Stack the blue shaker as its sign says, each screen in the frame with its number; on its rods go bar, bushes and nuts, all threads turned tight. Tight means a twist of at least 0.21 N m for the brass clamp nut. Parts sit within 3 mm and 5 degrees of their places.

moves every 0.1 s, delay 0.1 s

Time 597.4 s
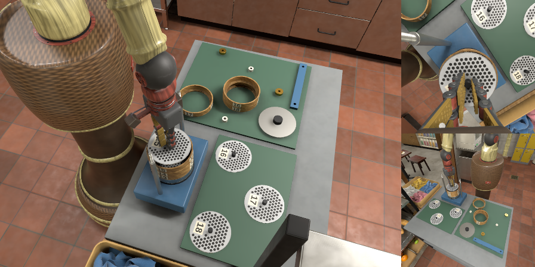C557 R473689369500600500564500423011e441526402

R498514502
R498510502
R499504501500500500525
R499500501
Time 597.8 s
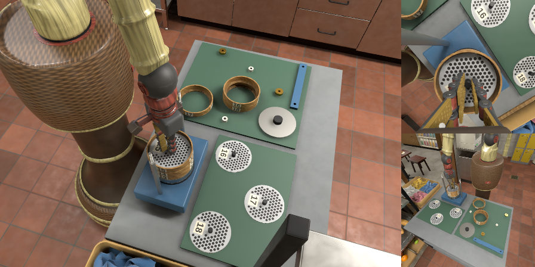C557 R473696369500600500564500423011e444530399

R499499501
hold
hold
hold
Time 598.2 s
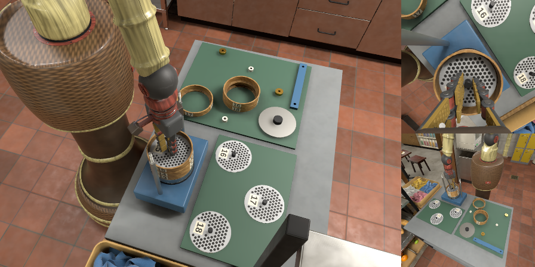C557 R473696369500600500564500423025e444531398

hold
hold
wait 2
R499491501
R500482501
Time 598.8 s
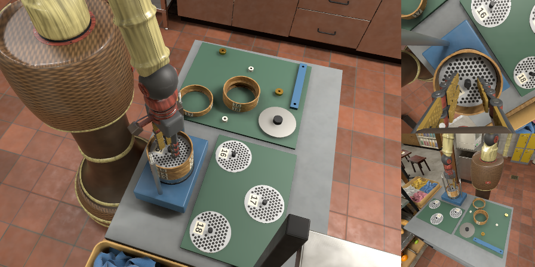C557 R473696369500600500564500423036e444530399

R506470500
R515465500500500500490
R531473501
R545488503
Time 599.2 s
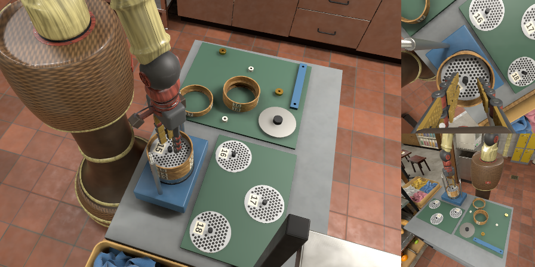C557 R476686368500600500564500423036e441525404

R550502516
R546509532
R534513549
R525515559
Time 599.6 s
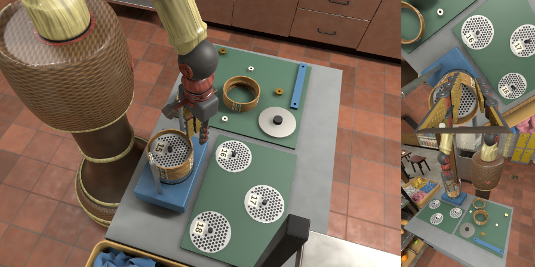C557 R498686377499600500564501423026e453529411

R517517564
R515518563
R515518563
R516519563
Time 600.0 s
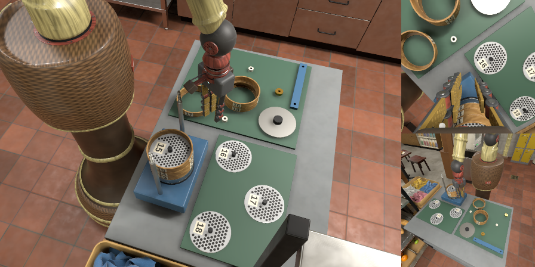C557 R505693399499600499564500423026e460531420

R516518563
R515519564
R514518564
R515517563
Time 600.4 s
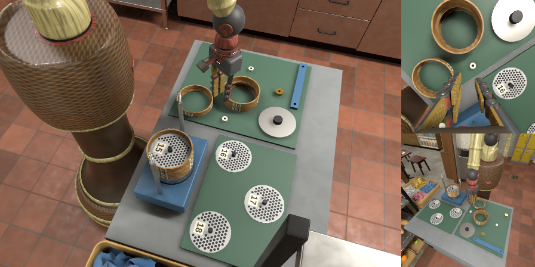C557 R513702428499600499564500423026e472538439

R513517559
R512515553
R508511539
R505506524
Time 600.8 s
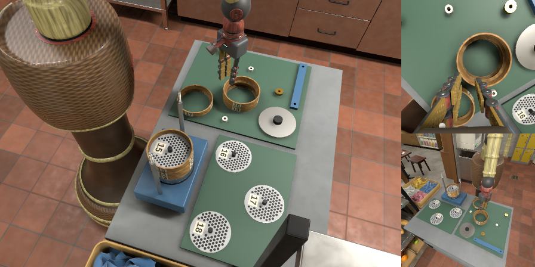C557 R519708449499600499564500423026e477543450

R500503510
R499500503
hold
R500498499
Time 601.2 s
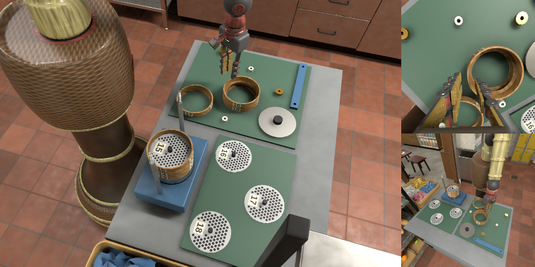C557 R520711456500600500564500423026e478545455

hold
hold
R499498499
R499498498
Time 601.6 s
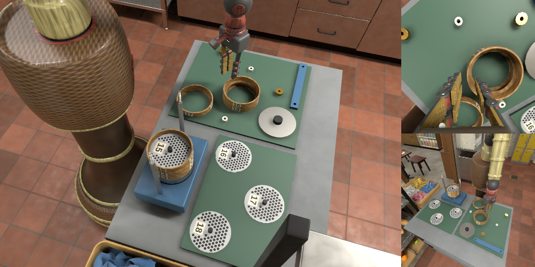C557 R520710456500600500564500423026e478545454

hold
hold
hold
R499505501
R498511501
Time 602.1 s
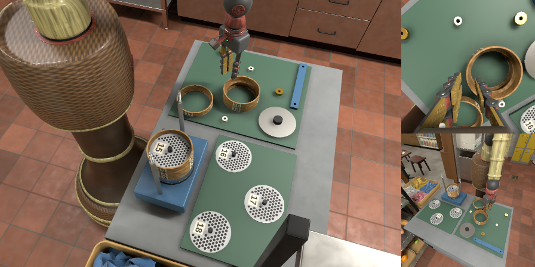C557 R520710455500600500564500423026e478545454

R498518501
R499521501500500499474
R498520500
R498514500
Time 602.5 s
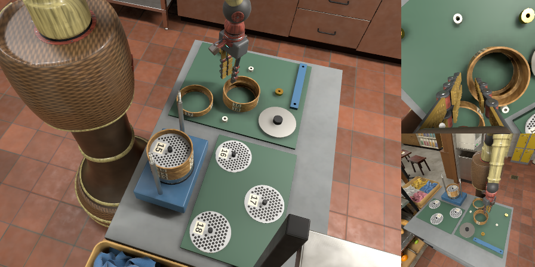C557 R520717456500600500564500423026e482550455

R499506499
R499501499500500500500
hold
hold
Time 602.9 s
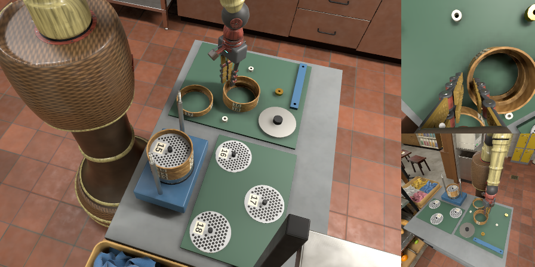C557 R520722456500600500564500423012e484554455

hold
hold
R499491500
R499482499
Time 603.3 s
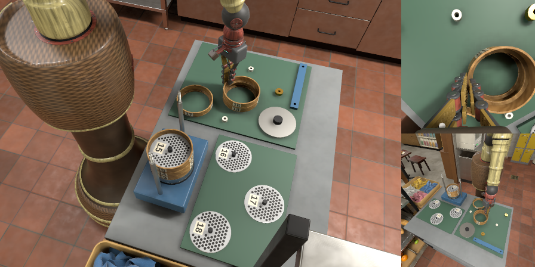C557 R520722456500600500564500423002e484554455

R499469494
R497461485
R494463468
R493472452
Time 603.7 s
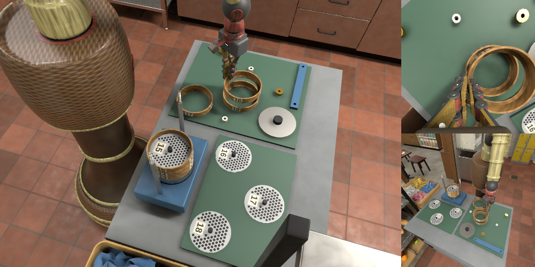C557 R520711453501600500564499423002e478545453

R492480442
R492482438
R491483437
R491483437
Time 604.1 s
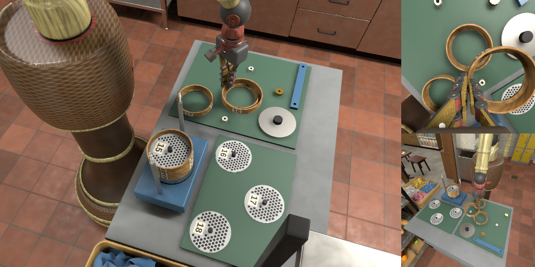C557 R517702432501600501564500423002e471538439

R491483437
R490483437
R490484438
R490483438
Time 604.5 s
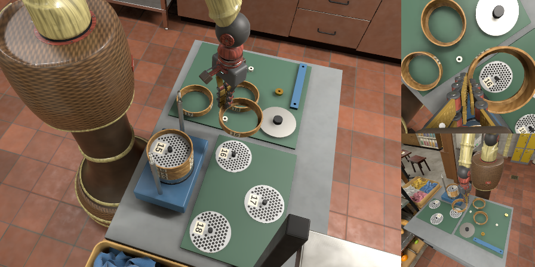C557 R514695406501600501564500423002e464535424

R490483438
R487483440
R476485448
R464486460
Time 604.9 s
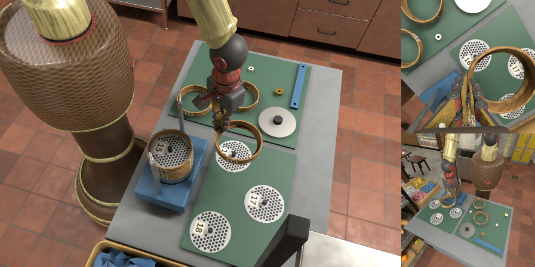C557 R510689380501600501564500423002e458533411

R451489480
R442492498
R438496514
R439497521
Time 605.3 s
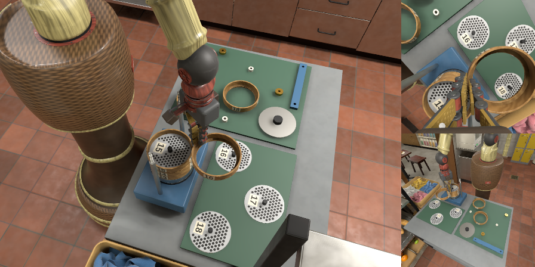C557 R491685370501600501564500423002e446528407

R444499523
R451499520
R465499513
R478499508
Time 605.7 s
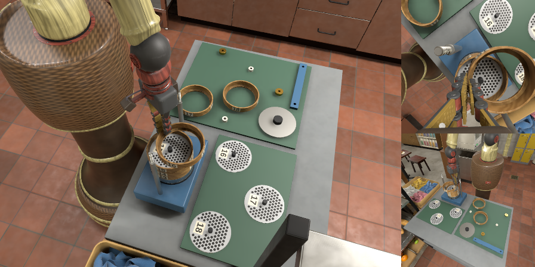C557 R469684378501600500564499423002e435521410

R489499504
R495499503
hold
hold
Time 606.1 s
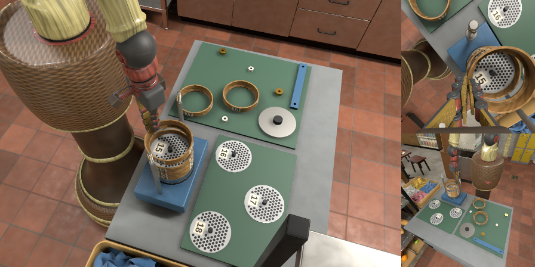C557 R463684380500600500564500423002e432520411

hold
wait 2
R498498501
R498498502
hold
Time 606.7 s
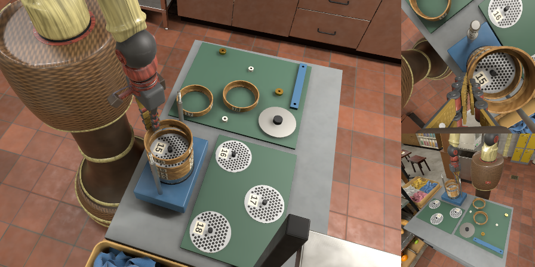C557 R462684380500600500564500423002e432520411

hold
hold
R499503501
R499508501
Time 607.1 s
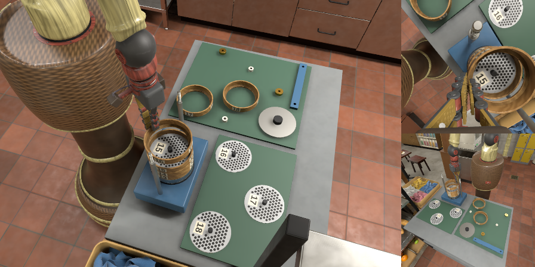C557 R462685380500600500564500423002e432520411

R499511501
R499512500
R498510501
R498506501500500500520
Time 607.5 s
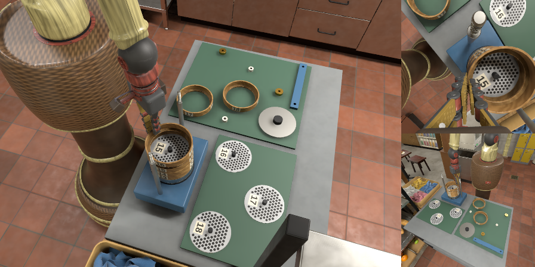C557 R462690380500600500564500423002e435523408

hold
hold
R499499501
hold
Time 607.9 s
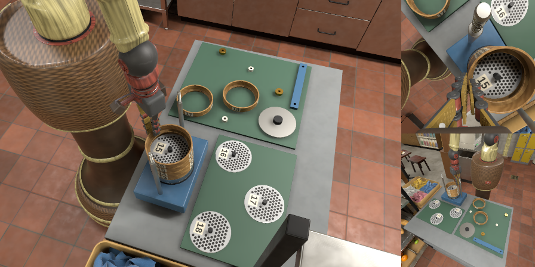C557 R462691380500600500564500423008e436524407

hold
hold
hold
hold
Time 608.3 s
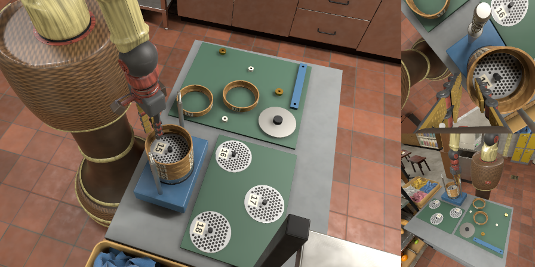C557 R462691380500600500564500423026e436524407

hold
R499491501
R500483500
R504473498
R509468497500500500510
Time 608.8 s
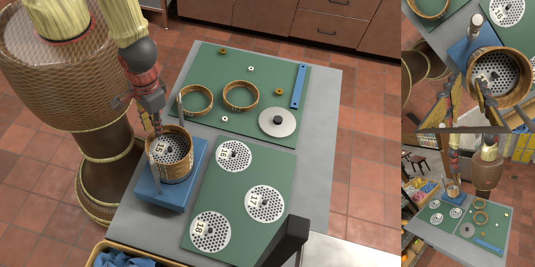C557 R463687380500600500564500423026e434522409

R524472490
R538483484
R550494478
R555499476
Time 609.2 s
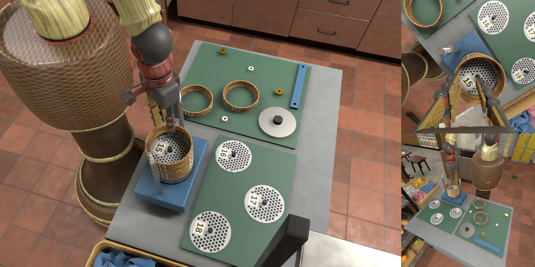C557 R478678374500600500564500423036e436521411

R556502478
R555506483
R552517493
R548528502
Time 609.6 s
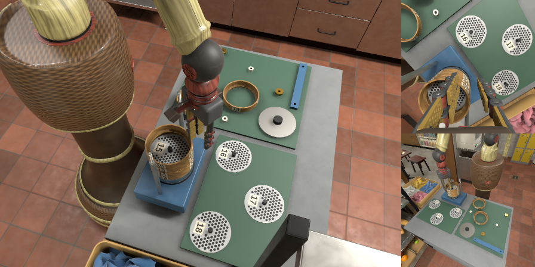C557 R499680366499600501564501423036e446527408

R539540513
R530546521
R523550527
R519549529
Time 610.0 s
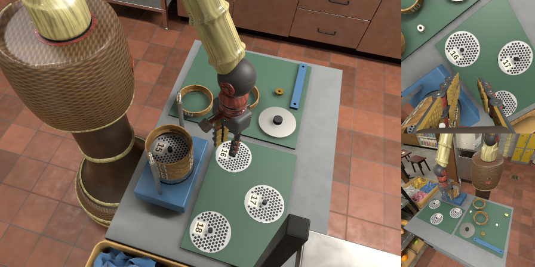C557 R516700373499600500564501423036e465545406

R515546528
R512540525
R508529518
R504518512
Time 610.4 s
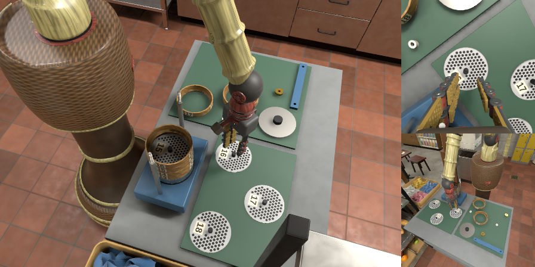C557 R522718383499600500564501423036e475558408

R501507505
hold
hold
hold
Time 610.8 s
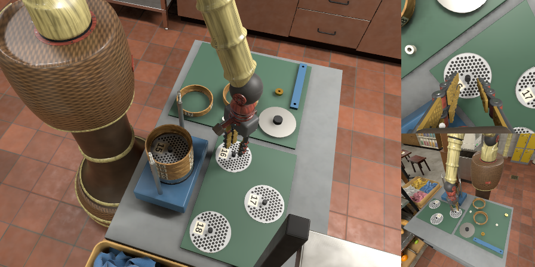C557 R523720384500600500564500423036e476559408

R498503501
R498508501
R497514501
R497517500500500500464
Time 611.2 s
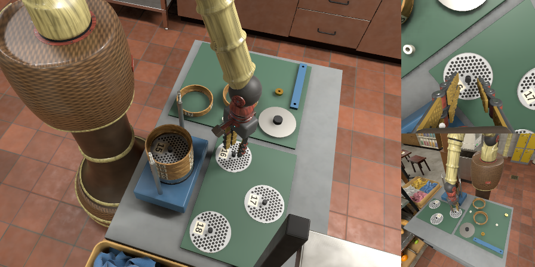C557 R522723384500600500564500423036e477562407

R497516501
R498511501
R499504501
hold
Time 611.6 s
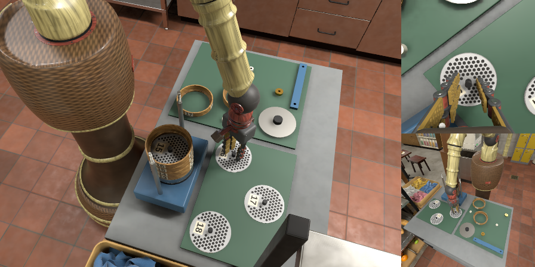C557 R522729384500600500564500423029e479566406

hold
hold
hold
hold
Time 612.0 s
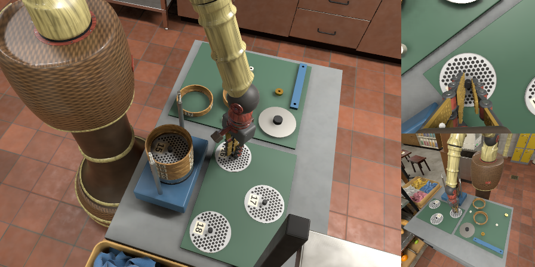C557 R522729384500600500564500423012e479566406

R499492501
R499482501
R499466501
R499453501
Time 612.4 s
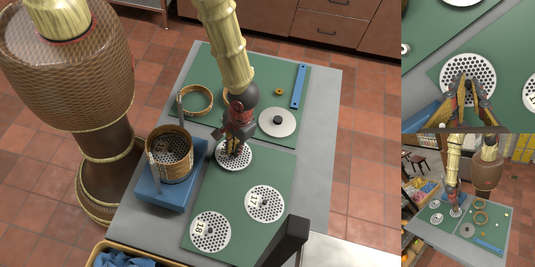C557 R522725384500600500564500423011e478564407

R499443500
R498437500500500500500
R496435499
R490437496
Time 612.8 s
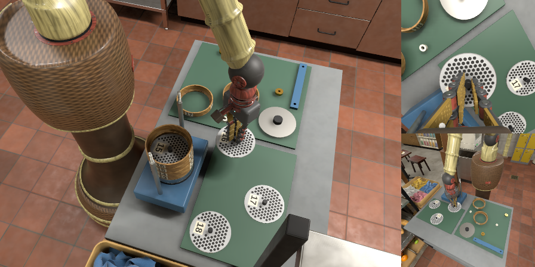C557 R522702384501600500564499423011e470548411

R477446491
R463456484
R451472479
R444485476
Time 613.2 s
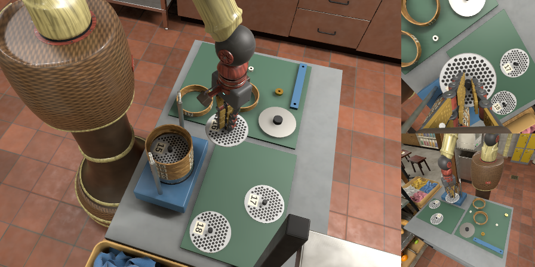C557 R511681379501600500564499423011e456532414

R440495478
R440498481
R442499487
R448498493
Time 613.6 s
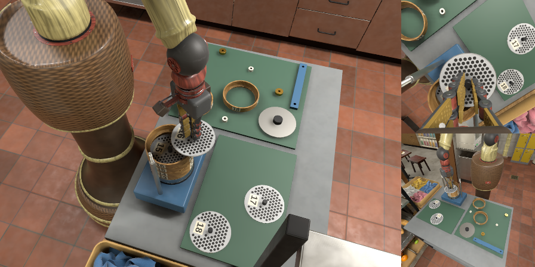C557 R484680369501600501564499423011e439524409

R462498498
R477499500
R489499501
R495499501
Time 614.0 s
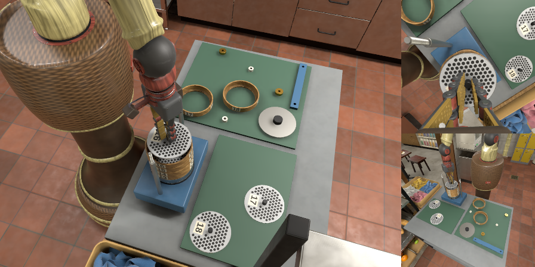C557 R474679369501600500564500423011e434522409

hold
hold
hold
hold
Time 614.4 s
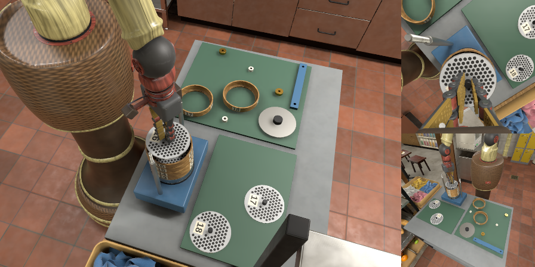C557 R473679369500600500564500423011e434522409

R499504501
R499510501
R499514501
R500514501
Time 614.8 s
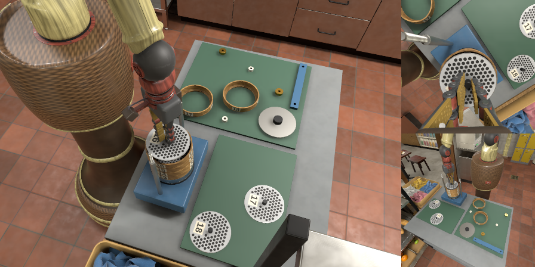C557 R473683369500600500564500423011e436524407

R499513501
R498513501
R498509501
R499505501500500500524
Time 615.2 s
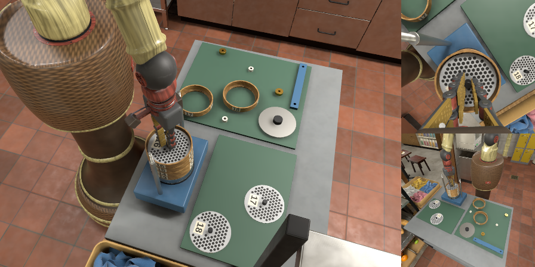C557 R473689369500600500564500423011e438527405

R499501501
hold
hold
hold
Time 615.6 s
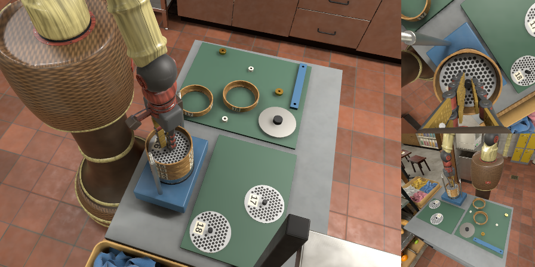C557 R473690369500600500564500423014e439528404

hold
hold
hold
hold
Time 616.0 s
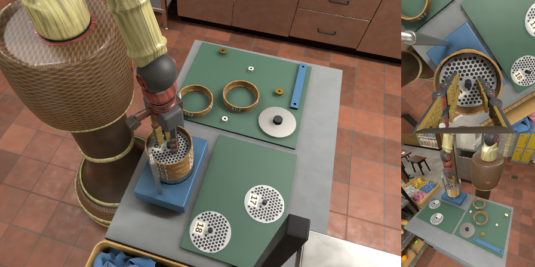C557 R473690369500600500564500423036e439528404

hold
R499490501
R498482502
R494471506
R487466513500500500490
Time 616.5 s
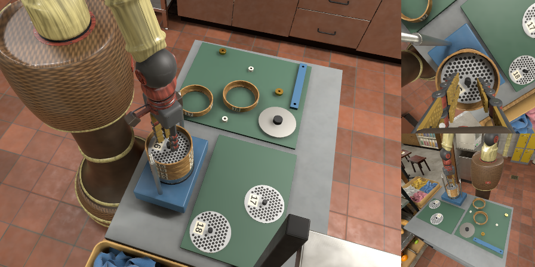C557 R473686369500600500564500423036e437526405

R477473523
R469488535
R473505548
R484516555
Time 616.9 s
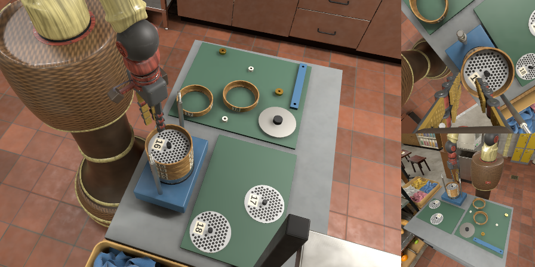C557 R463677380501600500564499423026e428517415

R498525558
R508529558
R514531557
R515531556
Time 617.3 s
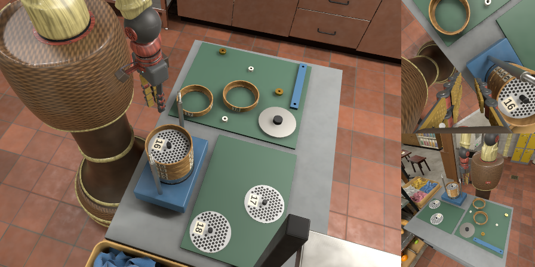C557 R465690406500600499564500423026e438521423

R515531556
R515532556
R517532556
R518531555
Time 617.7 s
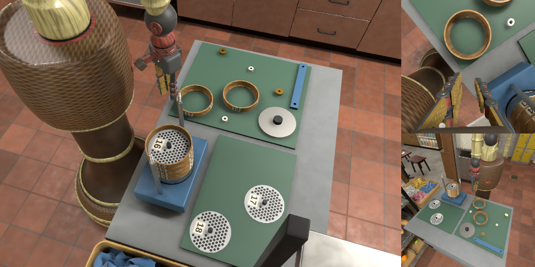C557 R470702426499600500564500423026e451529431

R516529552
R514526546
R511518534
R508510521
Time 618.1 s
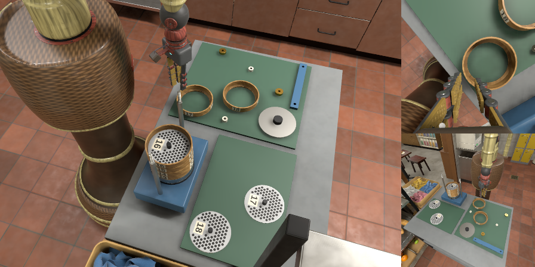C557 R476715446499600500564500423026e467540445

R505502509
hold
hold
hold
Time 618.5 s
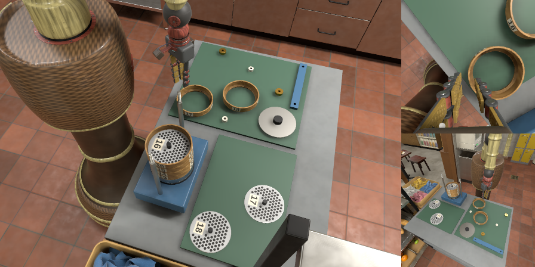C557 R478716450500600500564500423026e467543450

hold
hold
R499499499
R499500499
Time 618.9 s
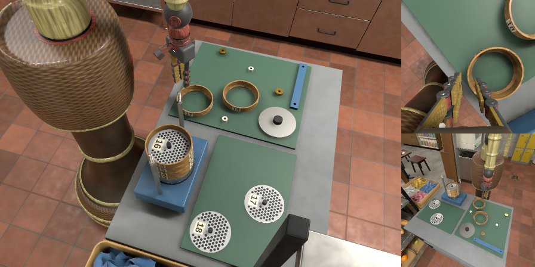C557 R478716450500600500564500423026e466543450

hold
R499499499
hold
hold
R498505500
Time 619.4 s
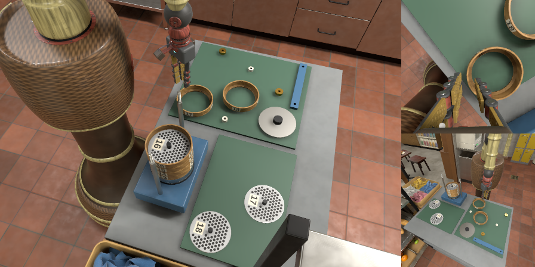C557 R478716450500600500564500423026e466543450

R498511500
R497518499
R499521499500500499474
R498519499
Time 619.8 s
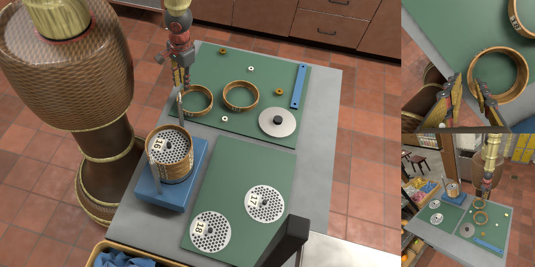C557 R478723450500600500564500423026e468550450

R499514500
R499506500
R499501500
hold
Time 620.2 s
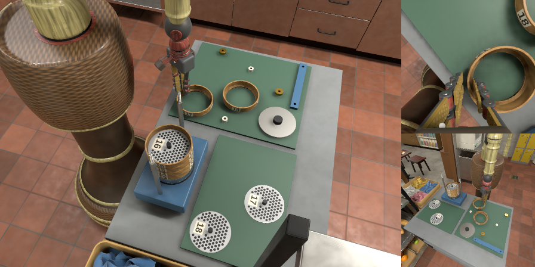C557 R478728450501600500564499423016e469554450

hold
hold
hold
R499491499
